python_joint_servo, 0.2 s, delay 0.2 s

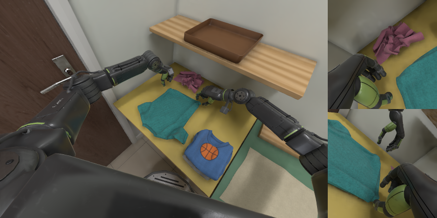R joints 54 36 -68 80 92 -35 -39, 566 -75 57, 16 25 -95, 46 84 30, 17, tips 15 24 124, 15 70 125, 6 43 74, -10 40 66, -21 39 60. L joints 67 29 -72 68 60 -52 15, 643 141 80, -1 0 -100, -91 41 1, 36, tips 15 -21 124, 21 -72 125, 4 -72 125, -12 -73 122, -27 -75 109. Torso joints 385. Base. Head 14 55. Camera 94 18 602, 55 14 -82, 25 -97 0
right.servo_j([0.946, 0.626, -1.187, 1.390, 1.603, -0.616, -0.674])
right.gripper.move(0.017)
right.move_thumb(0.015, 0.024, 0.124)
right.move_index(0.015, 0.070, 0.125)
right.move_middle(0.006, 0.043, 0.074)
right.move_ring(-0.010, 0.040, 0.066)
right.move_little(-0.021, 0.039, 0.060)
left.servo_j([1.165, 0.505, -1.259, 1.186, 1.051, -0.907, 0.262])
left.gripper.move(0.036)
left.move_thumb(0.015, -0.021, 0.124)
left.move_index(0.021, -0.072, 0.125)
left.move_middle(0.004, -0.072, 0.125)
left.move_ring(-0.012, -0.073, 0.122)
left.move_little(-0.027, -0.075, 0.109)
torso.move(0.385)
base.move(0.000, 0.000, 0.000)
head.move(0.252, 0.961)

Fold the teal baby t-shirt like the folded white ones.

right.servo_j([1.005, 0.662, -1.269, 1.476, 1.469, -0.589, -0.530])
right.gripper.move(0.018)
right.move_index(0.015, 0.069, 0.125)
right.move_middle(0.006, 0.043, 0.073)
right.move_little(-0.022, 0.040, 0.059)
left.servo_j([1.165, 0.505, -1.259, 1.185, 1.051, -0.907, 0.261])
left.move_middle(0.004, -0.073, 0.125)
left.move_ring(-0.013, -0.073, 0.122)
head.move(0.251, 0.959)
